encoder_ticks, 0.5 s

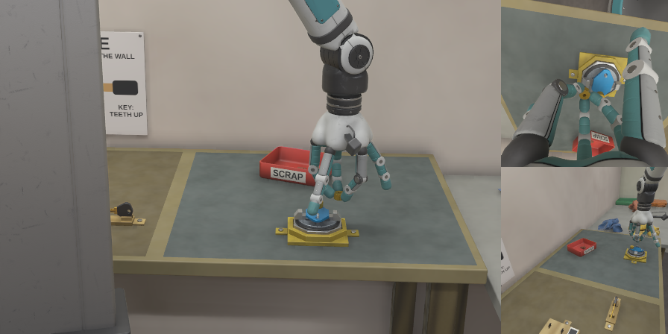R joints 75 50 94 0 36 -103, 206 -548 84, 0 0 -100, 88 47 0, 14, tips 0 -14 147, 98 -32 141, 9 13 146, -9 13 146, -90 -29 145. Torso joints 823. Camera -1098 -96 647, 91 -20 -35, -21 -98 1
2902,2613,3117,2049,2461,874,14,0,-14,147,98,-32,141,9,13,146,-9,13,146,-90,-29,145,823

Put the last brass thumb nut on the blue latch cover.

2902,2572,3204,2044,2420,243,0,0,-5,142,100,-32,140,4,6,143,-5,7,142,-90,-29,145,823
